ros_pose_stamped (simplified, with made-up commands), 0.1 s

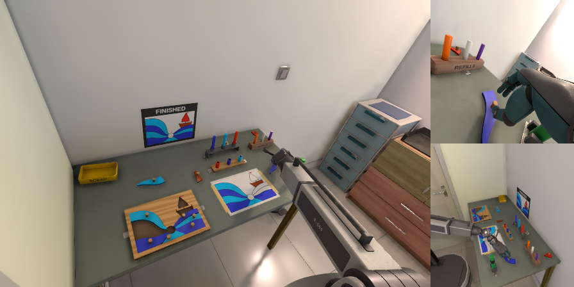R 781 -160 58, 33 -10 -94, 59 -75 29, 30, tips 15 25 121, 24 70 123, 6 70 123, -9 31 78, -18 32 70. Base. Camera -16 466 851, 75 -22 -62, -18 -97 14
pose: {position: {x: 0.7815, y: -0.1598, z: 0.0579}, orientation: {x: 0.926, y: 0.335, z: 0.141, w: 0.107}}
gripper: {position: 0.0302}
thumb: {thumb_x: 0.0150, thumb_y: 0.0249, thumb_z: 0.1214}
index: {index_x: 0.0240, index_y: 0.0699, index_z: 0.1228}
middle: {middle_x: 0.0064, middle_y: 0.0704, middle_z: 0.1226}
ring: {ring_x: -0.0085, ring_y: 0.0314, ring_z: 0.0783}
little: {little_x: -0.0182, little_y: 0.0321, little_z: 0.0702}
base: {forward: 0.0000, left: 0.0000, turn_left: 0.000}

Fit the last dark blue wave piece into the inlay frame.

pose: {position: {x: 0.7829, y: -0.1606, z: 0.0561}, orientation: {x: 0.926, y: 0.335, z: 0.141, w: 0.107}}
gripper: {position: 0.0275}
thumb: {thumb_x: 0.0150, thumb_y: 0.0269, thumb_z: 0.1214}
index: {index_x: 0.0240, index_y: 0.0679, index_z: 0.1228}
middle: {middle_x: 0.0064, middle_y: 0.0674, middle_z: 0.1226}
ring: {ring_x: -0.0086, ring_y: 0.0312, ring_z: 0.0775}
little: {little_x: -0.0179, little_y: 0.0323, little_z: 0.0708}
base: {forward: 0.0001, left: 0.0000, turn_left: 0.000}
